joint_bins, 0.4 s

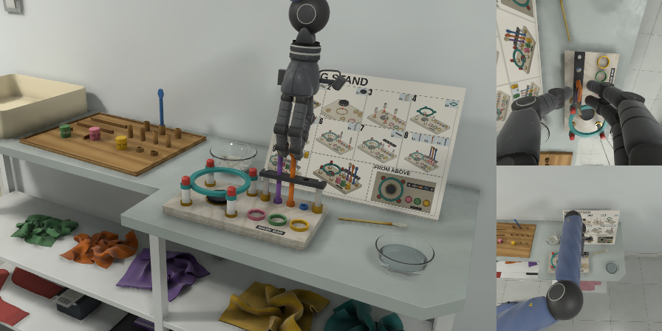R joints 115 45 -133 82 -71 21 -81, 836 -507 160, -6 -2 -100, -91 -41 6, 22, tips 0 -23 176, 15 22 178, -15 22 178. Torso joints 743. Base. Camera 133 -1138 518, 62 68 -40, 75 -66 3

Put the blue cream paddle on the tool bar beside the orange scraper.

135 121 135 134 118 132 137 38 128 128 128 128 128 128 128 128 128 128 128 128 128
